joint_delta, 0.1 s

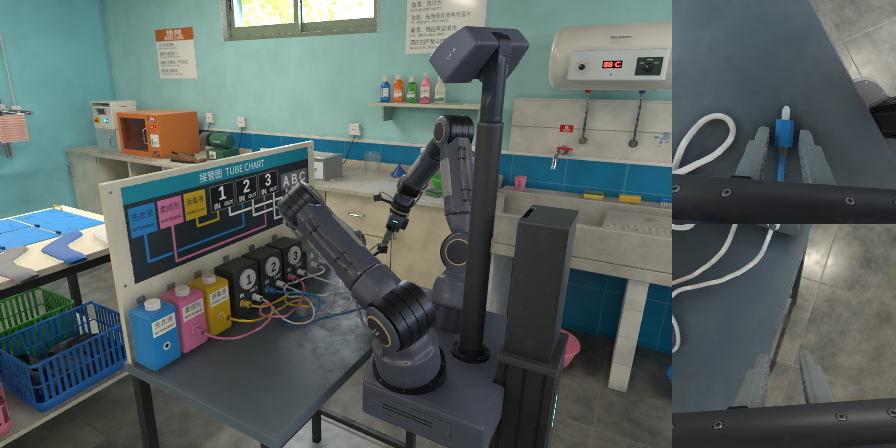R joints 3 16 -40 105 22 41 -80, 419 -428 115, 33 14 -93, 39 -92 0, 30. L joints -22 66 31 94 -33 39 -52, 323 -194 18, -21 -34 -92, -85 52 0, 30. Torso joints 516. Base. Camera -293 976 691, 52 -80 -31, -84 -54 -1

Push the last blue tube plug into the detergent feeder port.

L499504498498499498500470 B500500500
